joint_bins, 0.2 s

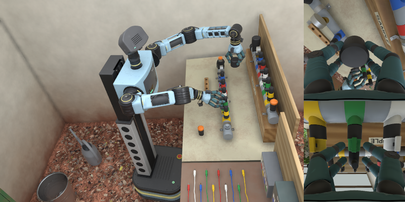R joints 91 -16 -129 88 -156 78 -142, 501 131 141, 90 14 -41, -16 99 0, 34, tips 19 -25 131, 19 25 131, -19 25 131, -19 -25 131. L joints 89 50 -78 66 -95 100 -10, 566 377 271, 0 0 -100, 91 -43 0, 40, tips 19 28 131, 19 -28 131, -19 -28 131, -19 28 131. Torso joints 731. Base. Camera 657 -1132 1380, -33 66 -67, 94 27 -20

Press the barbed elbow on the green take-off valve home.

133 135 142 125 157 111 103 79 128 128 128 128 128 128 128 128 128 128 128 128 128 128 128 128 128 128 128 56 128 128 128 128 128 129 128 128 128 128 128 128 128 128 128 128
